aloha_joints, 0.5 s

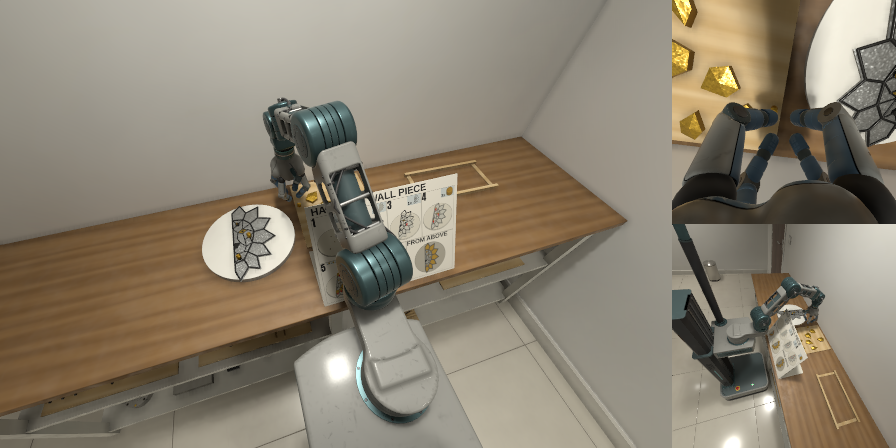R joints 1 -12 40 81 -1 59 -42, 675 90 90, 0 1 -100, 59 81 0, 30, tips 0 -24 157, 25 0 157, 0 24 157, -24 0 158. Torso joints 576. Base. Camera 12 140 741, 59 -19 -79, -30 -95 0
[0.015, -0.212, 0.689, 1.419, -0.015, 1.036, -0.736, 0.19, 0.000, -0.024, 0.157, 0.025, 0.000, 0.157, 0.000, 0.024, 0.157, -0.024, 0.000, 0.158, 0.576, 0.000, 0.000, 0.000]

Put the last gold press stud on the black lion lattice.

[0.035, -0.200, 0.730, 1.395, -0.010, 1.016, -0.773, 0.19, 0.000, -0.025, 0.157, 0.025, 0.000, 0.157, 0.000, 0.025, 0.157, -0.024, 0.000, 0.158, 0.576, 0.000, 0.000, 0.000]
